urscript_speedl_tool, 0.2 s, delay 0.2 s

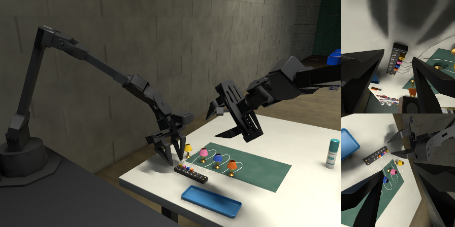R 113 265 649, -48 66 58, -45 -75 48, 46. L 16 421 754, 33 89 -30, 65 1 76, 44. Camera 459, 0 33 94, 100 0 0

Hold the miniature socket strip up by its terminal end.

speedl(in_tool([0.000, -0.002, 0.001, 0.00, 0.00, 0.00]), a=5) # right
rq_move(77) # right
speedl(in_tool([0.008, -0.002, 0.033, 0.00, 0.00, 0.00]), a=5) # left
rq_move(85) # left
